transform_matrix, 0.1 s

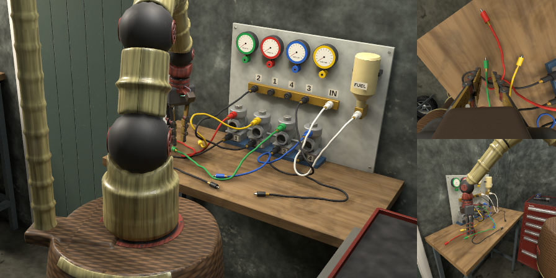R 651 67 62, 2 2 -100, 66 -75 0, 28. Base. Camera -915 -298 746, 91 15 -39, 18 -98 3
matrix: 0.753 0.658 0.024 0.651 0.657 -0.753 0.024 0.067 0.034 -0.002 -0.999 0.062; gripper: 0.028
base: 0.000 0.000 0.000

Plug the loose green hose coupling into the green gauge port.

matrix: 0.754 0.657 -0.003 0.653 0.657 -0.754 0.007 0.070 0.002 -0.008 -1.000 0.051
